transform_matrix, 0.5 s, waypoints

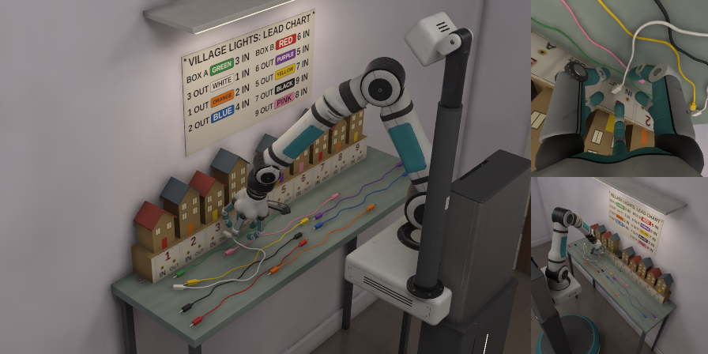R 540 206 937, 37 0 -93, 29 95 12, 55, tips 0 -36 147, 34 -11 146, 21 28 147, -21 28 146, -34 -11 147. Base. Camera -800 1597 2229, 58 -64 -50, -74 -67 1
matrix: -0.885 0.286 0.368 0.540 0.310 0.951 0.004 0.206 -0.349 0.117 -0.930 0.937; gripper: 0.055; thumb: 0.000 -0.036 0.147; index: 0.034 -0.011 0.146; middle: 0.021 0.028 0.147; ring: -0.021 0.028 0.146; little: -0.034 -0.011 0.147
base: 0.000 0.000 0.000

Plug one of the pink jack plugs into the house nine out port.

matrix: -0.913 0.288 0.289 0.535 0.302 0.953 0.007 0.206 -0.273 0.093 -0.957 0.937; gripper: 0.095; thumb: 0.000 -0.057 0.147; index: 0.054 -0.018 0.146; middle: 0.033 0.046 0.147; ring: -0.033 0.046 0.146; little: -0.053 -0.018 0.147
